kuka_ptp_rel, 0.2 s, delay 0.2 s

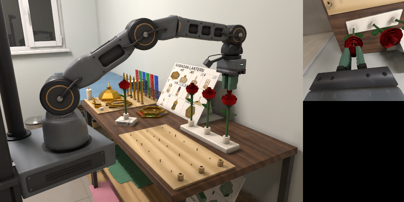R joints 21 50 48 0 81 -14, 622 -220 263, 1 0 -100, 13 99 0, 16. Torso joints 586. Base. Camera -167 -760 476, 58 76 -28, 79 -61 -2

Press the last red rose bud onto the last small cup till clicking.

PTP_REL {A1 0.04, A2 0.43, A3 0.88, A4 0.01, A5 -1.29, A6 -0.04}
GRIP(0.3)
